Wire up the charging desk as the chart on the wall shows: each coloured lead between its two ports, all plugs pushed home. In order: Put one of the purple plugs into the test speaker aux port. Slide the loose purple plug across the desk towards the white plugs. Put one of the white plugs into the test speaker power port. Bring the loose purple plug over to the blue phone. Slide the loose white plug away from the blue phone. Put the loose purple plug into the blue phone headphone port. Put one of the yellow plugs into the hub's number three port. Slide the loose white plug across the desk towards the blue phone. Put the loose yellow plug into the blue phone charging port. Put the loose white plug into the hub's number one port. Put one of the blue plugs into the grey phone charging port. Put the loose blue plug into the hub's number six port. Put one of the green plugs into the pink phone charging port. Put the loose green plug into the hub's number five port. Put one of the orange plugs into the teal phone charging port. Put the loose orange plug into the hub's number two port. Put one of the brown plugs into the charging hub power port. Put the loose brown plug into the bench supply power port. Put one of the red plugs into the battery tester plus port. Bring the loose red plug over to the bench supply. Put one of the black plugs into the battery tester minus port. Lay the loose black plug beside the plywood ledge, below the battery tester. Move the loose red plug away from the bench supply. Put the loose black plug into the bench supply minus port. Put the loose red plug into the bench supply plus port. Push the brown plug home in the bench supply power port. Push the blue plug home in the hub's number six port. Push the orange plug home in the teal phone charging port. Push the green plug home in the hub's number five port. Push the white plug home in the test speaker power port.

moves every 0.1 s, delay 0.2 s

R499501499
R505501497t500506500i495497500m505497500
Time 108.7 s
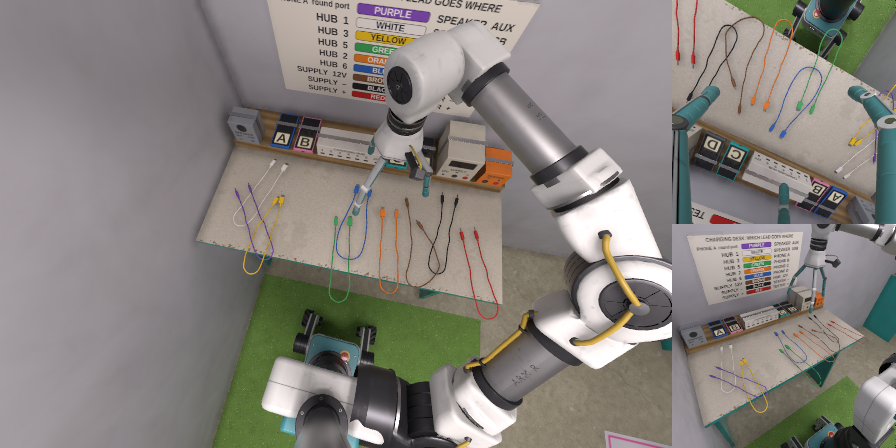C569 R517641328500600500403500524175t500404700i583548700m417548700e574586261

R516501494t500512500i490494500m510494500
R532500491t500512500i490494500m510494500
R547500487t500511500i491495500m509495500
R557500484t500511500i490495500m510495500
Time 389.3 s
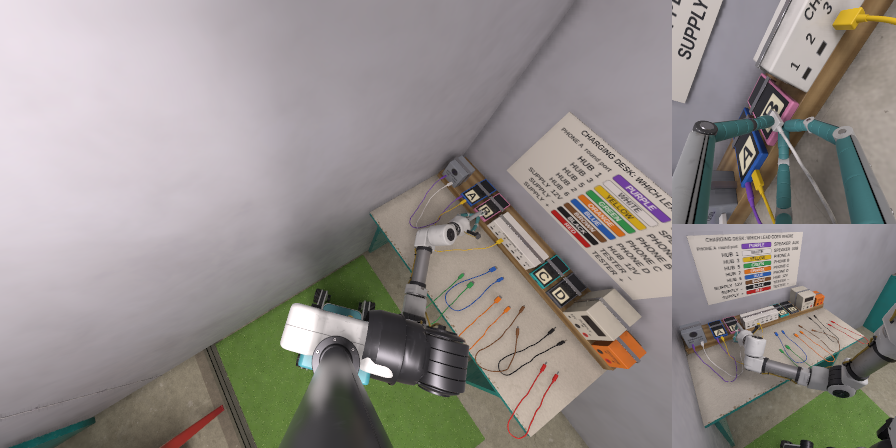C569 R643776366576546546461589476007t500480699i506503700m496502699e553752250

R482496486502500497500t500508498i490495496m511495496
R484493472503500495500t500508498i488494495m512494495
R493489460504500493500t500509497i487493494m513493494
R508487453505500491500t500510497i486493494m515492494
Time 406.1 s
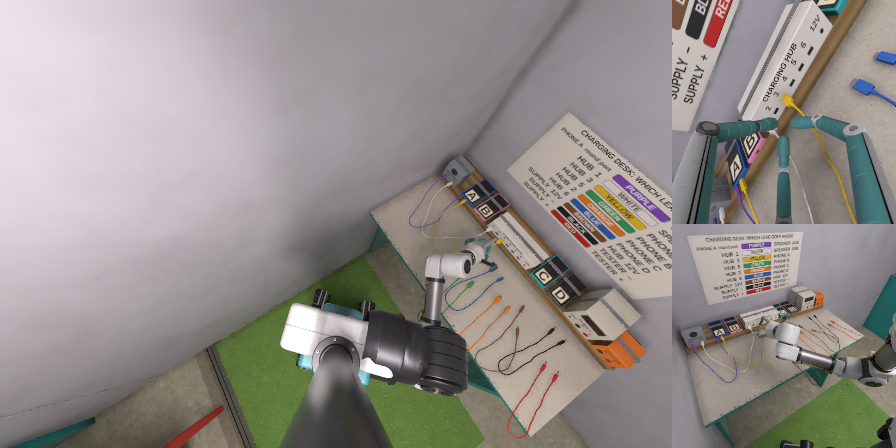C569 R642763327570558543450582471016t500485698i513507698m488507698e563748213

R506499441491502515500e516485471
R505502443491502515500e514485473
R505504447492502514500e512486475
R504506456493501511500e509489480
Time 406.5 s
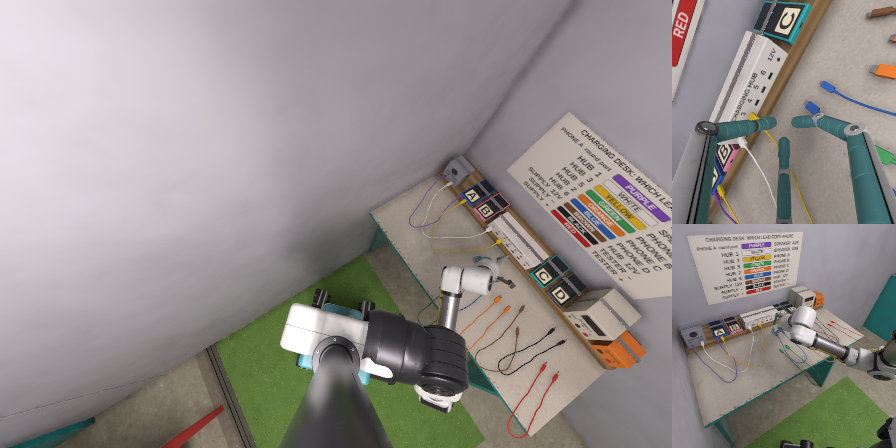C569 R644763307559573535437569464023t500482699i516509699m485509699e568743203

R503506467494501508500e507491486
R502505481496501505500
hold
hold
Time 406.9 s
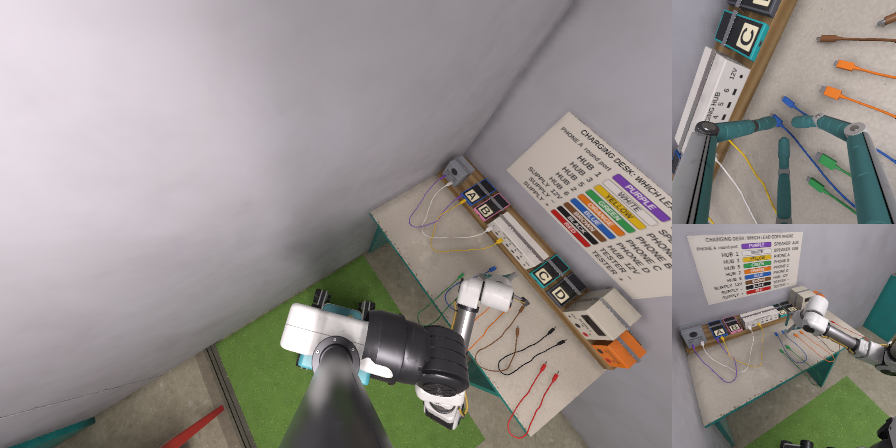C569 R645766293550582528428557460023t500482699i516509699m484509699e569740197

hold
R499500499
hold
R502503501
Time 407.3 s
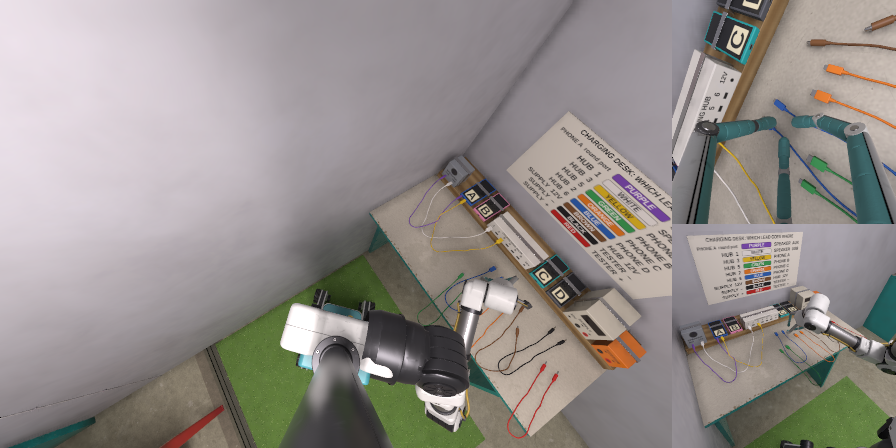C569 R645766291549583527427556460023t500482699i516509699m484509699e569740197

R508509505
R517517510500501500500
R526524515500502500500
R531530518e515503520
R532533518e514503521
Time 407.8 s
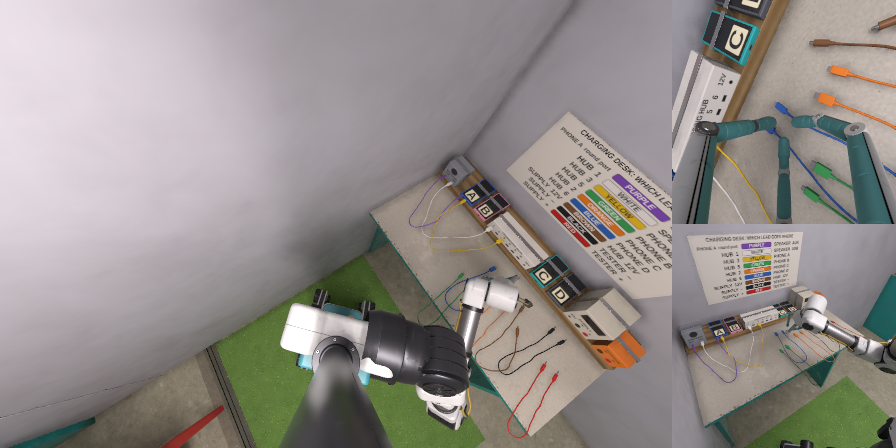C569 R650771294549583526427555461023t500482699i516509699m484509699e572740200

R526533515
R517530509
R508524504
R502516501
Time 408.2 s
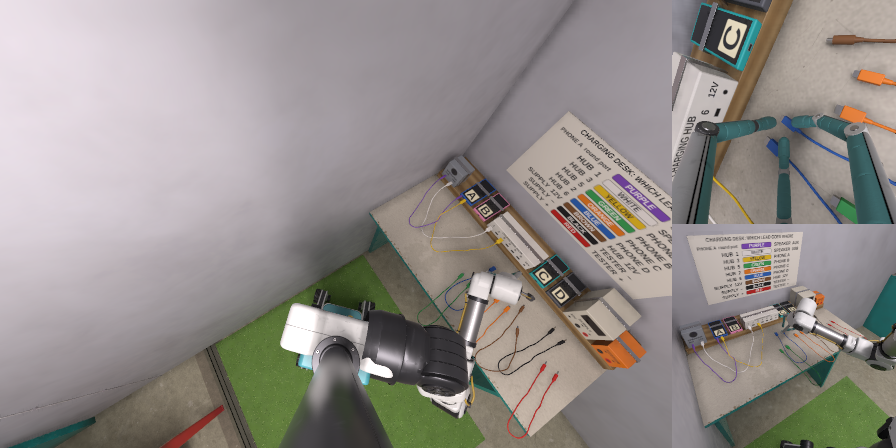C569 R659781299549583526426555461023t500482699i516509699m484509699e575741206

R499510500t500504500i496498500m504498500
R499506500
R499505500t500504500i496498500m504498500
R499505500t500504500i496499500m504499500
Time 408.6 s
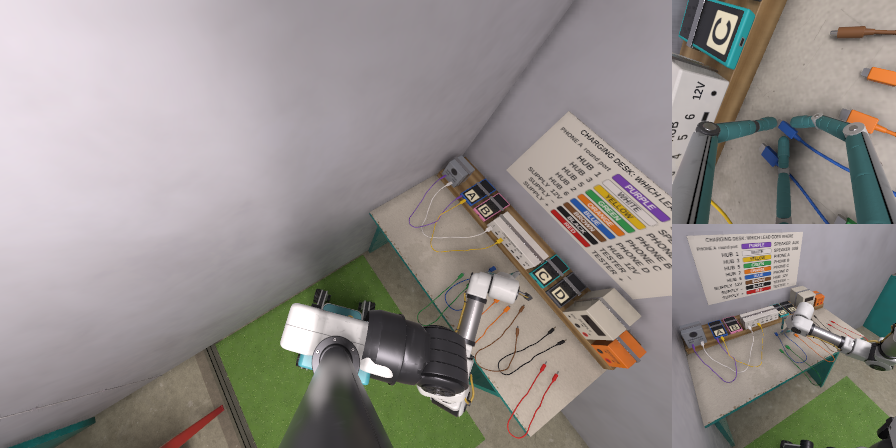C569 R660785300549583526427556461016t500485699i513506699m487506699e575742206

Rt500502499i497500499m503500499
Rt500502499i496500499m504500499
hold
R498501500
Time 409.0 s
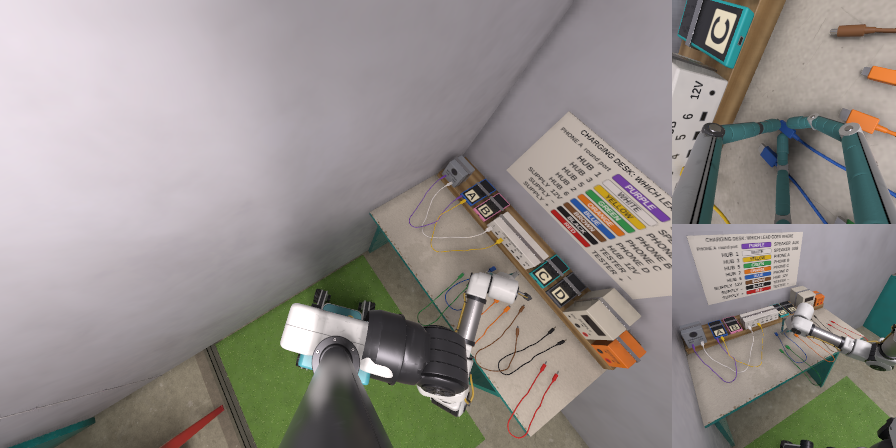C569 R660786300550583526427556461010t500489698i511504698m489504698e575742206

R498498500
R499494500
R499489499e504499502
R499482499
R499483500
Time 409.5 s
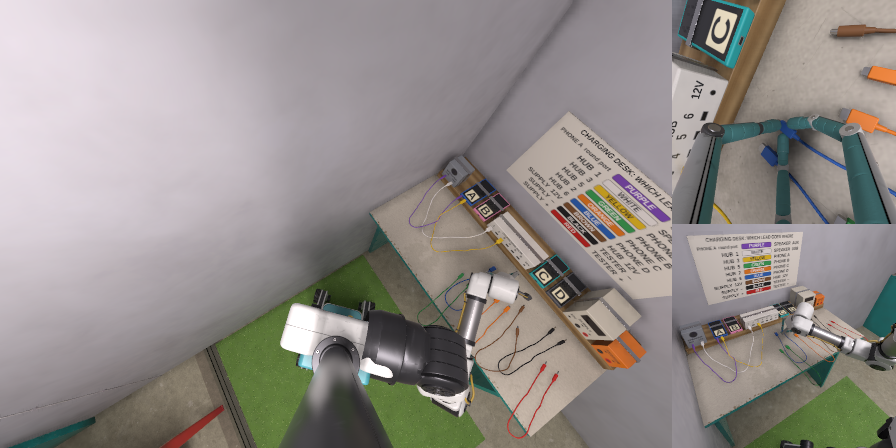C569 R660784300549583526427556461011t500489698i511505699m489505699e575742206

R499488500
hold
hold
hold
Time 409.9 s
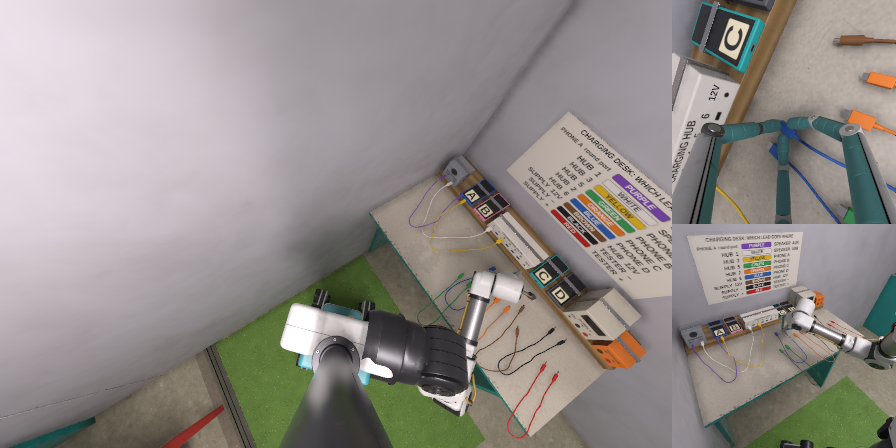C569 R660780300549583526427556461011t500489698i511505699m489505699e576741206

hold
R499489500
R499477499
R503462497499500501500e519493504
R508456492499500503500e525490505
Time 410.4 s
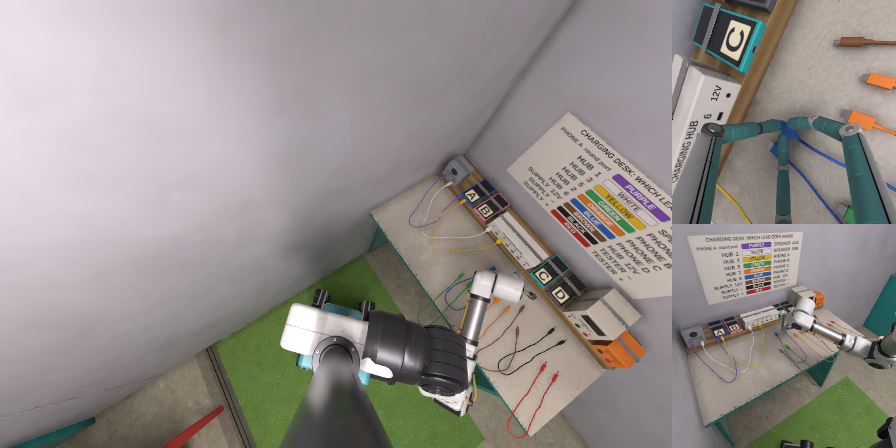C569 R660777300549583526427556461011t500489698i511505699m489505699e577741206

R521461483498499504500e530486502
R534473472497498505500e530482496
R543486464497498505500e529480492
R548493461497498506500e527479491
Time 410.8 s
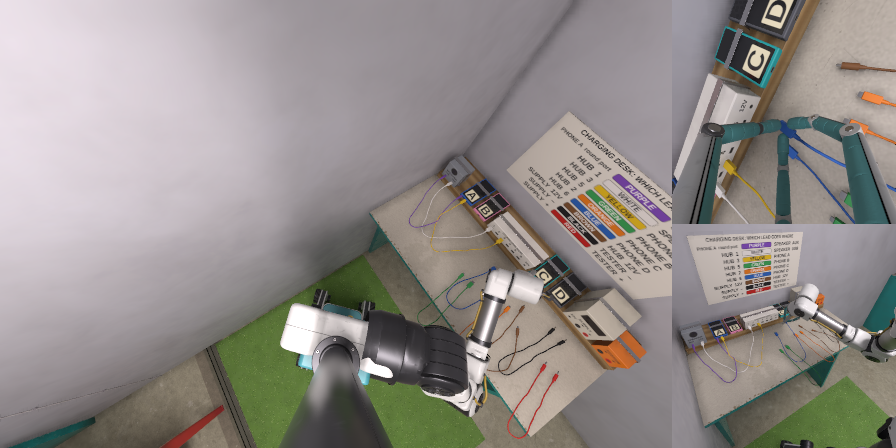C569 R666764295546585525425552460011t500489698i511505699m489505699e585737206

R549497460497498506500e526479492
R550498462497498505500
R552499469497499505500
R553501479497499505500
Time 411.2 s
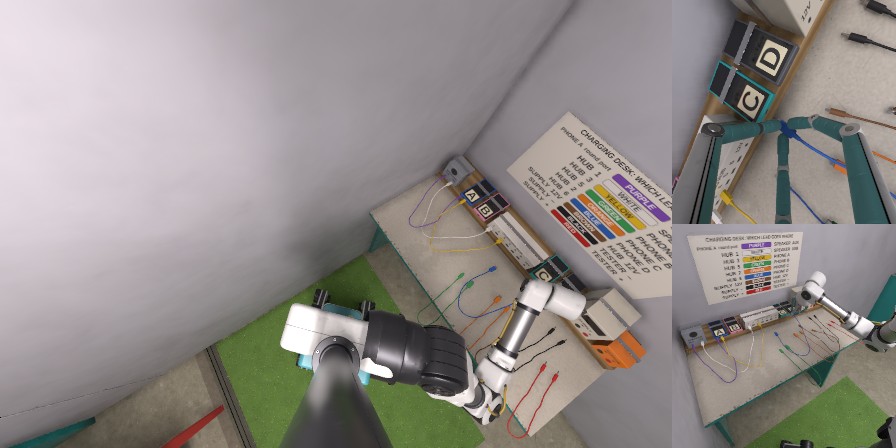C569 R682763282539589523423545456011t500489698i511505699m489505699e593730204

R547509492497499505500e535477517
R535519503497499504500e529482519
R518524505e518487509
R504523502499499501500e510488496
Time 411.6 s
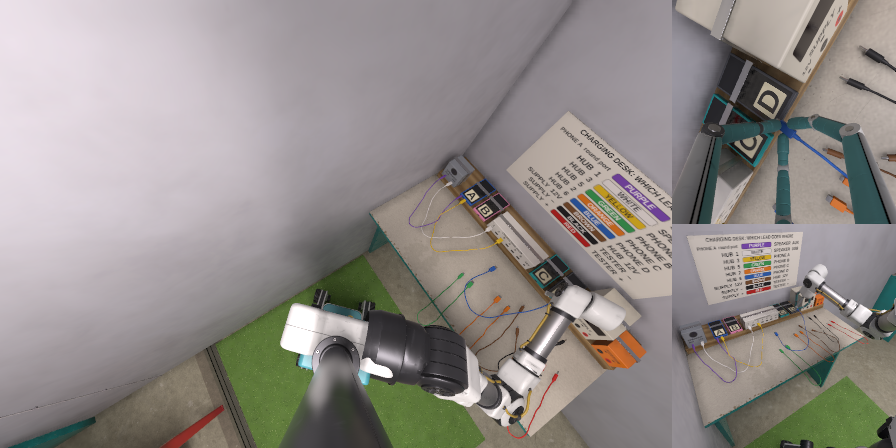C569 R697766278533592520420539453011t500489698i511505699m489505699e603723207

R496516497t500499500i497500499m502500499e503492490
R493509496t500496501i501502500m499502500
R494504497t500495501i503503501m497503501
R495502498t500495501i504503501m497503501
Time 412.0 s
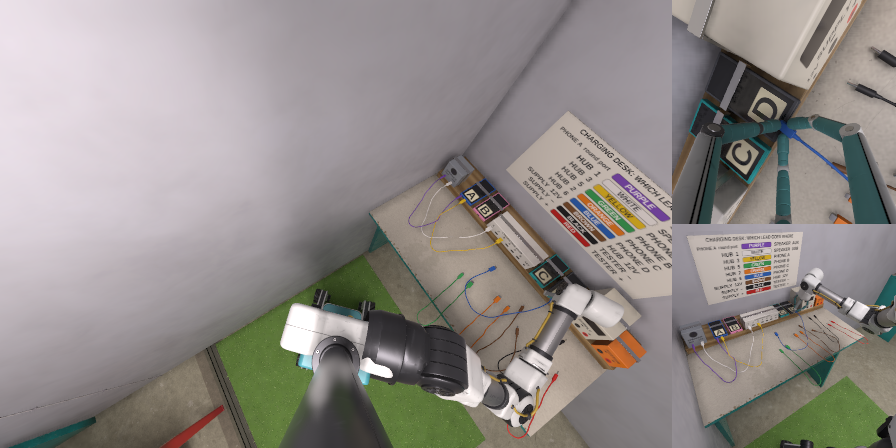C569 R698772278532593519420537452013t500488699i512506699m488506699e605720206

R495501498t500495501i505503501m495503501
R495502498500500498500t500496500i503502500m497502500
R495504497503500493500t500498500
R495505497507500487500e477511480
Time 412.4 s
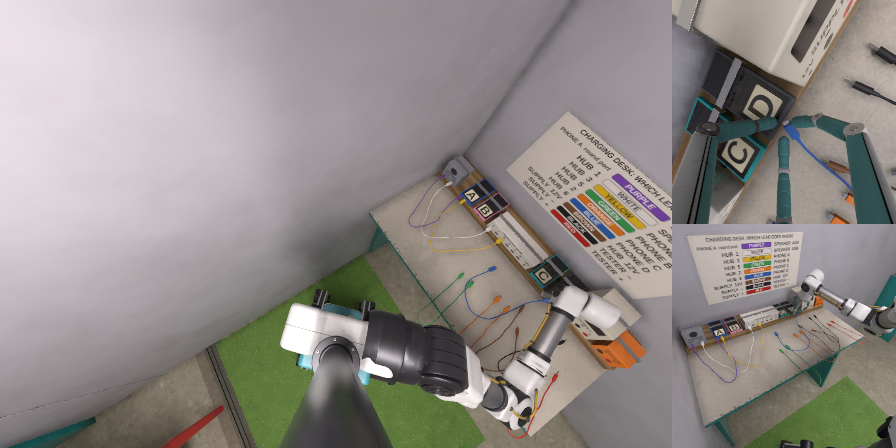C569 R697773278532593520421538452025t500481700i517509700m484509700e603721204

R495506496511500483500e469511470
R495506496512500481500e467508466
R496506497512500480500e466508469
R496506498512499481500e464512478
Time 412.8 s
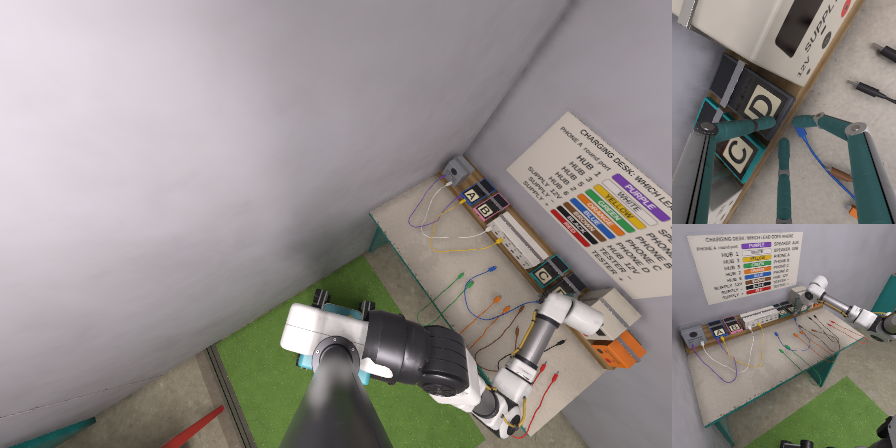C569 R697774277547584528428554457026t500481700i517510700m483510699e594725196

R496505499509499486500e473511488
hold
hold
hold
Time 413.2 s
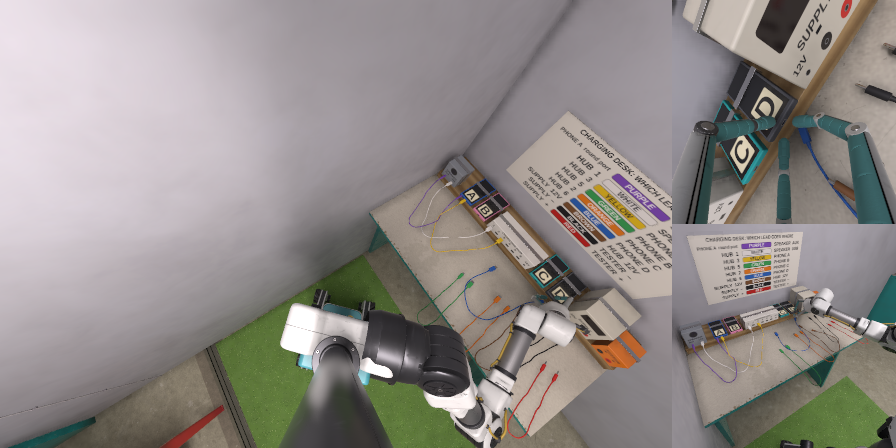C569 R697774277560571537439570463026t500481700i517510700m483510699e585729190

hold
hold
R487493493t500503499i497498499m503498499
R474486489t500505498i494497498m505497498
R463483498t500502499i498499499m502499499
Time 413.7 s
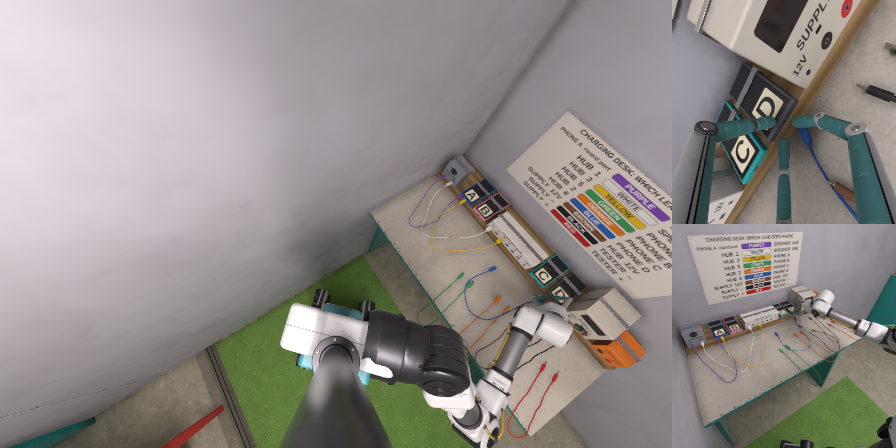C569 R697775277560571537439571463026t500481700i517510700m483510699e584729190

R459485514t500499501i502501501m498501501e484507498
R457487531e488513510
R455489539e490516517
R454488541e493515519
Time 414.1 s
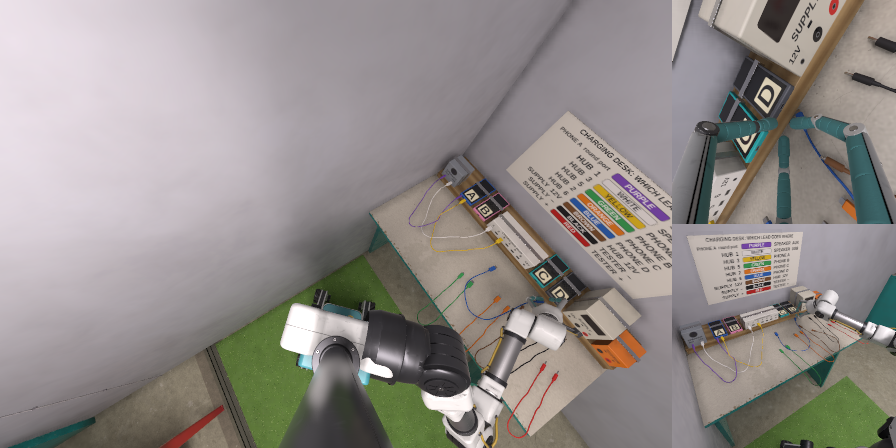C568 R686769278560571537440571463021t500483699i515509699m485508699e577731188

R453488541e495515520
R453488541e496514522
R453488541e497515524
R453488541e497514527
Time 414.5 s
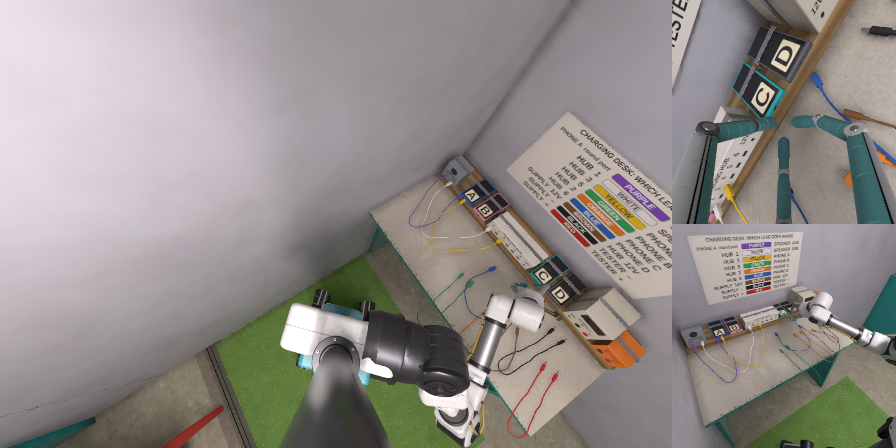C569 R671765291560571537440571463023t500482700i516509700m484509699e574736194

R453488540e498514529
R455489539e499513530
R457490538e499512531
R464491531
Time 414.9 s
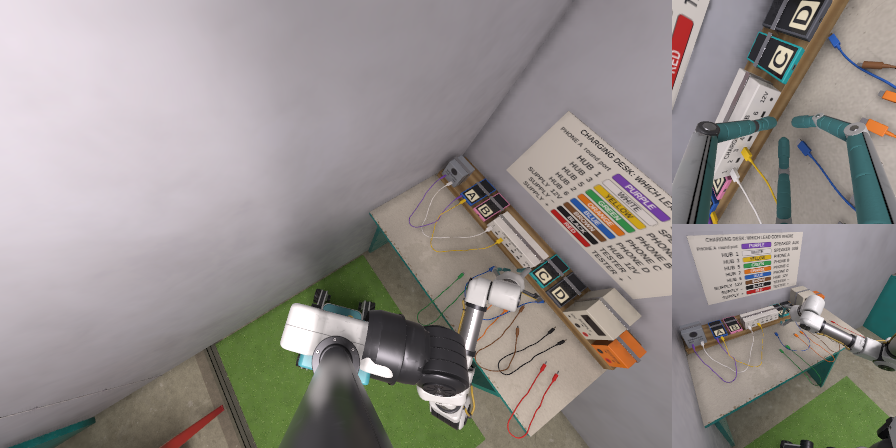C569 R656761304560571537440571463023t500482700i516509700m484509699e572741203

R472493524
R483496513
hold
hold
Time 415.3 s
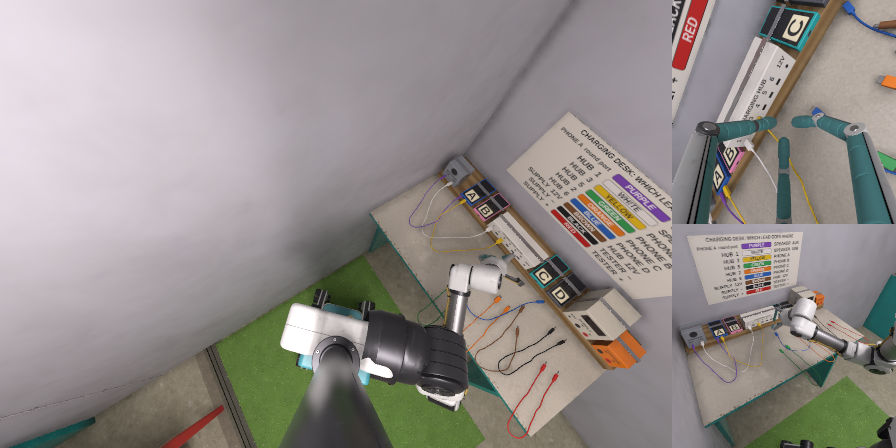C569 R644758314560571537440571463023t500482700i516509700m484509699e572744210

hold
R499500500
B496496500
B490489500
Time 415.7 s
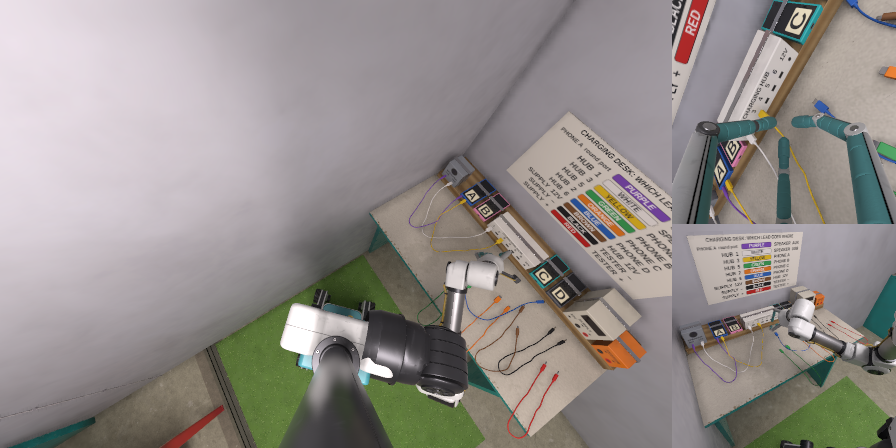C569 R643758315560571537439571463023t500482700i516509700m484509699e572744210

B482481499
B475474499
B469467499
B464461499
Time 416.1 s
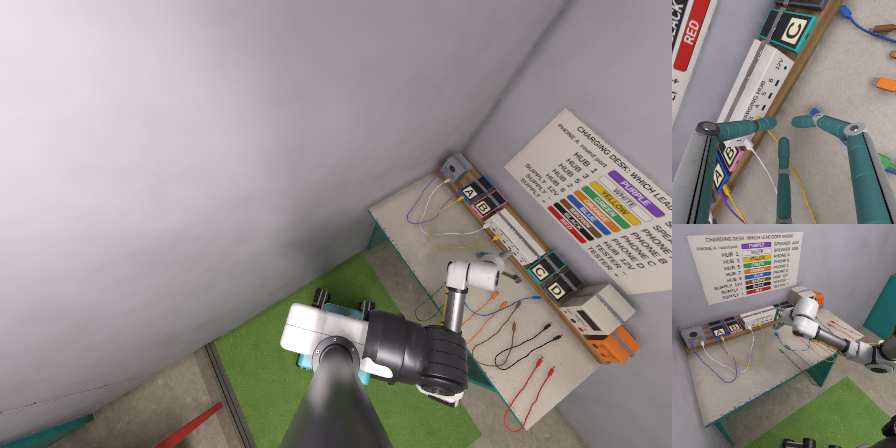C569 R646758314560571537440571463023t500482700i516509700m484509699e575744209

B459456499
B455453499
B452451499
B451449499
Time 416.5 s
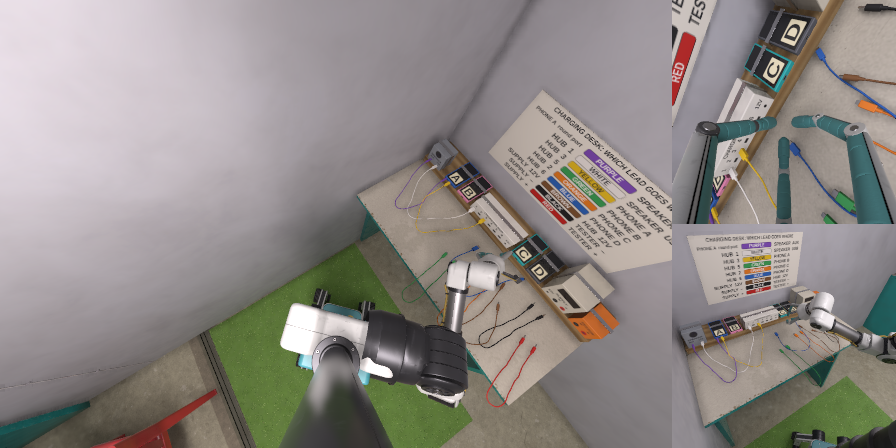C569 R645758315560571537439571463023t500482700i516509700m484509699e574744209

B451449498
B453451498
B456454499
B459457499
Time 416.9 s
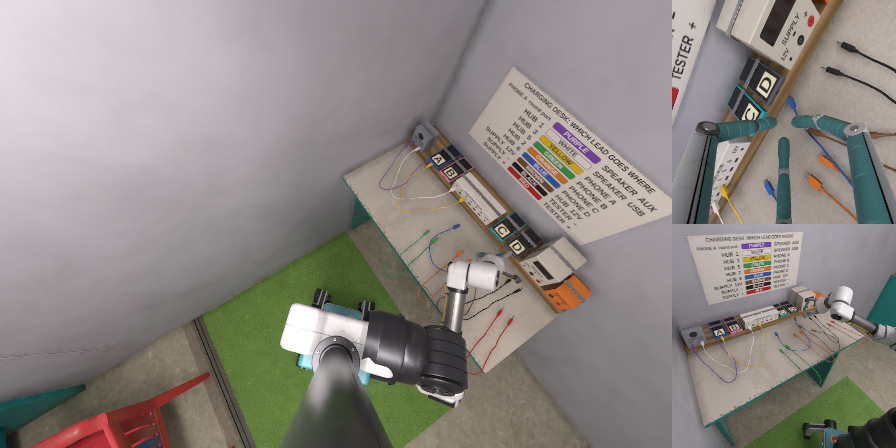C569 R644758315560571537439570463023t500482700i516509700m484509699e572744211

B464462499
B469468499
B476475499
B483482499
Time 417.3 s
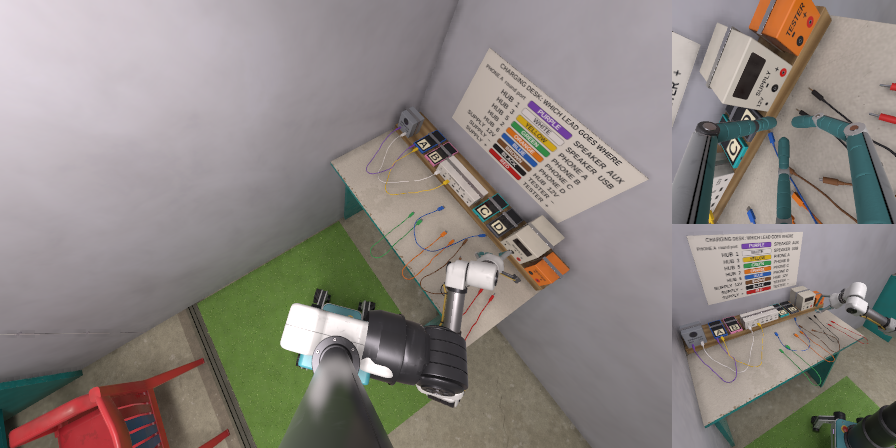C568 R642758316560571537439571463023t500482700i516509700m484509699e570744212

B491490500
hold
hold
hold
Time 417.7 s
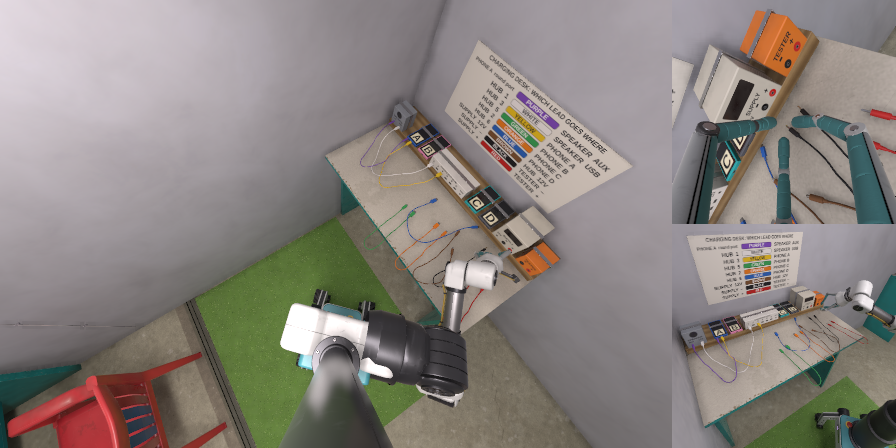C568 R641758316560571537439571463023t500482700i516509700m484509699e569744212

hold
hold
hold
hold
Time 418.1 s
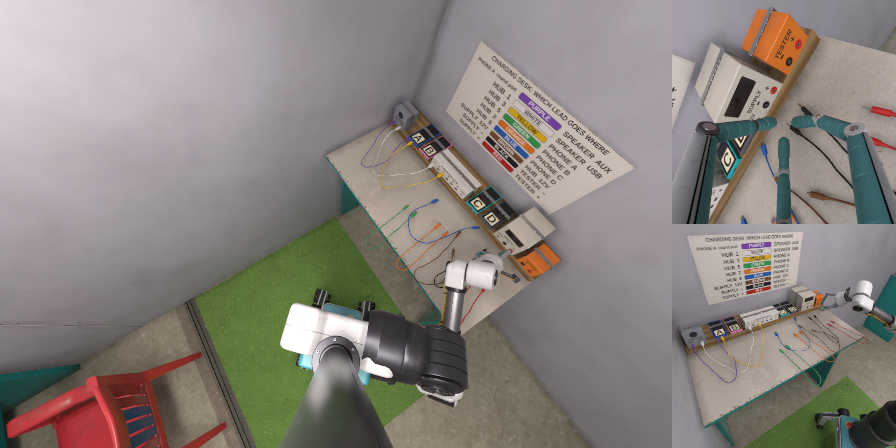C569 R643758315560571537440571463023t500482700i516509700m484509699e572744211

hold
hold
hold
R494503510500503500500
R488505523500507500500
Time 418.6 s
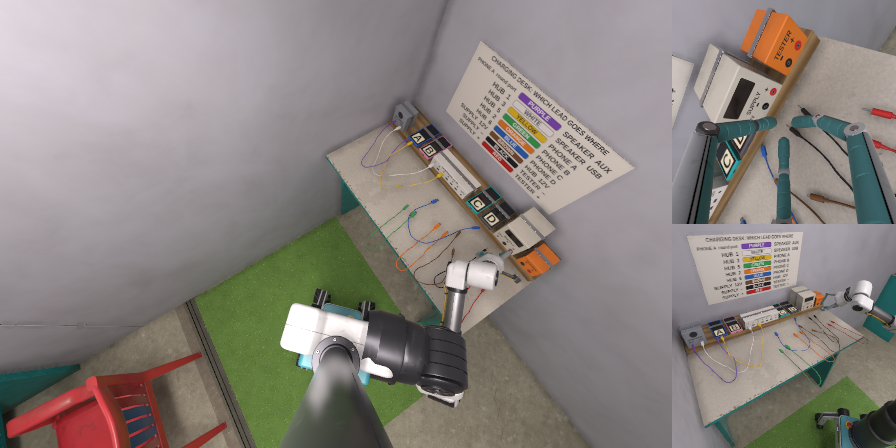C569 R643758315560571537439571463023t500482700i516509700m484509699e572744210

R480509540500512500500
R474511553500516500500e485516573
R470512560500518500500e480513584
R469512563500518500500e477507587
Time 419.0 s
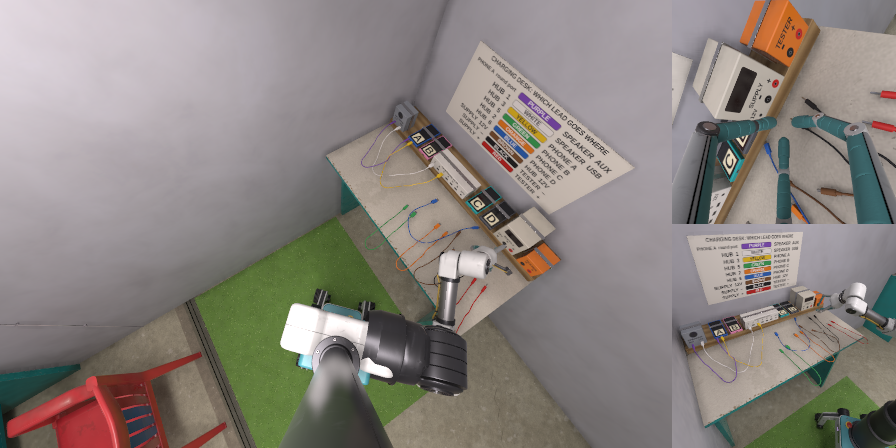C569 R639760325564571530435570470023t500482700i516509700m484509699e569748225

R469511563500518499500
R471511560500517499500
R475509551500515499500
R480507539500511500500
